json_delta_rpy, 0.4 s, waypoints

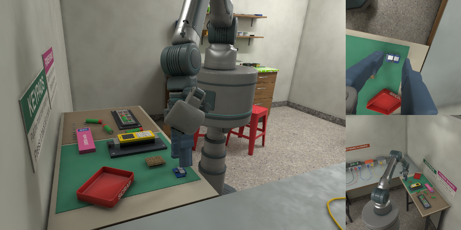R 627 302 47, 10 20 -97, 46 86 22, 46. Base. Camera 1015 619 351, -69 -64 -34, -69 72 3

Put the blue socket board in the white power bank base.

{"arm": {"position": {"x": -2.3, "y": -5.3, "z": -28.0}, "rotation": {"roll": 0.0, "pitch": -0.1, "yaw": 0.1}}, "base": {"forward": 0.1, "left": 0.0, "turn_left": 0.0}}
